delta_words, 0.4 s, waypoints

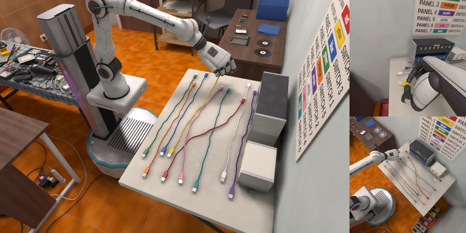R 229 611 882, 40 86 32, 62 0 -78, 0, tips 24 51 154, 26 81 156, 9 64 89, -15 61 79, -31 60 72. Base. Camera 698, -4 73 68, 100 5 0

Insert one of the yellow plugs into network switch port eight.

R right 20 up 20 near 40 tipnear 1 cw 18t502511495i503489494m500499501r500500500l501500500 B500501500
